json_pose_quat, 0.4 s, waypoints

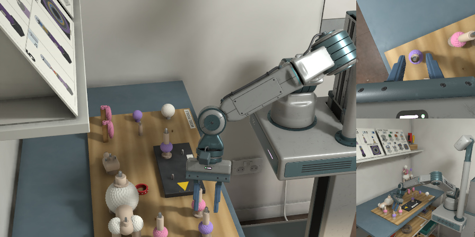R 443 435 115, 12 39 -91, 96 -28 0, 40. Camera 680 1471 1037, -13 -84 -53, -99 15 0
{"arm": {"position": [0.443, 0.435, 0.115], "rotation": [0.124, -0.782, -0.587, -0.167], "gripper": 0.040}}

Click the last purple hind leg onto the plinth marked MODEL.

{"arm": {"position": [0.444, 0.442, 0.083]}}
